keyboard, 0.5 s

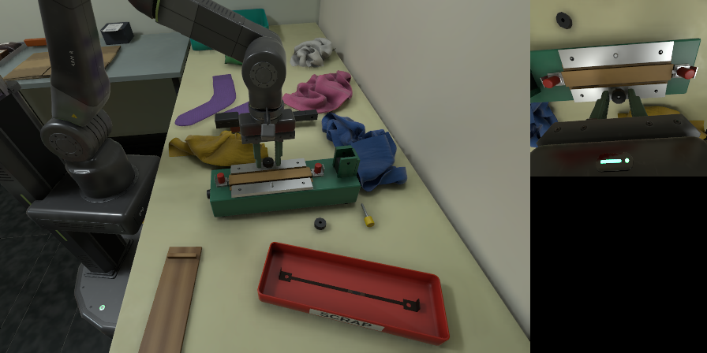R -10 438 489, 0 100 0, -99 0 -12, 34. Base. Camera 529, -3 71 71, 100 4 0

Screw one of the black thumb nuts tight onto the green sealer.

> d1 q43 x34
